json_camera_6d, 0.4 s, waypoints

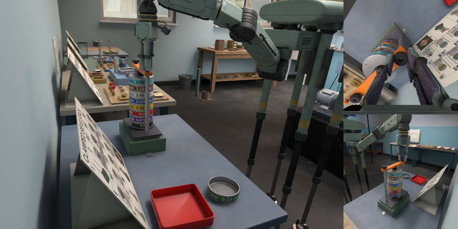R -89 -185 884, -5 93 37, -39 32 -86, 27. Base. Camera 525, 5 -93 -37
{"arm": {"position": [-0.089, -0.185, 0.884], "rotation": [0.921, 0.183, -0.345, -0.387, 0.321, -0.864], "gripper": 0.027}, "base": [0.000, 0.000, 0.000]}

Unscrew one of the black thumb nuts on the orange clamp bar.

{"arm": {"position": [-0.090, -0.185, 0.884], "rotation": [0.617, 0.316, -0.721, -0.786, 0.192, -0.588], "gripper": 0.057}, "base": [0.000, 0.000, 0.000]}
